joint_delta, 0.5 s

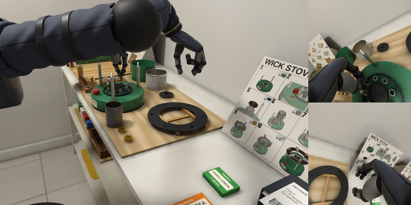R joints 108 43 -100 98 66 -87 85, 610 -240 226, -1 0 -100, 86 -51 -1, 29, tips 15 24 125, 24 69 125, 6 69 126, -10 40 66, -21 39 60. L joints 55 24 -54 116 22 -115 73, 526 102 130, 5 1 -100, -95 -30 -5, 0, tips 15 -39 124, 24 -51 126, 6 -55 126, -10 -42 58, -21 -42 53. Torso joints 642. Base. Camera 103 -832 479, 49 76 -43, 85 -53 2

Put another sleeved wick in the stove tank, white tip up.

R500500500500500500500499t500500500i500500500m500499500r500500500l500500500 L485504483499479516502500t500491497i499503499m500506497r501500501l501501501 B500500500
